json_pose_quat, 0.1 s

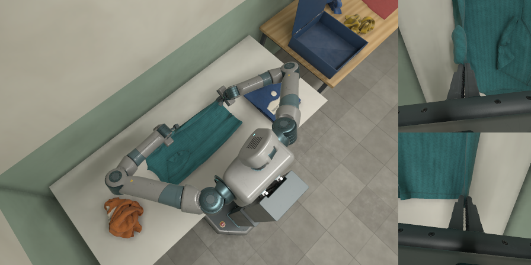R 555 -310 874, 40 0 -92, 92 0 40, 6. L 562 171 945, 23 1 -97, -97 0 -23, 3. Base. Camera 36 333 2425, 26 -23 -94, -67 -74 -1
{"right": {"position": [0.555, -0.310, 0.874], "rotation": [0.145, 0.692, 0.692, 0.142], "gripper": 0.006}, "left": {"position": [0.562, 0.171, 0.945], "rotation": [0.083, -0.702, 0.703, -0.078], "gripper": 0.003}, "base": [0.000, 0.000, 0.000]}

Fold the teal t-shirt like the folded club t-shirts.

{"right": {"position": [0.533, -0.310, 0.870], "rotation": [0.175, 0.685, 0.685, 0.175], "gripper": 0.007}, "left": {"position": [0.514, 0.171, 0.938], "rotation": [0.098, -0.701, 0.700, -0.095], "gripper": 0.000}}
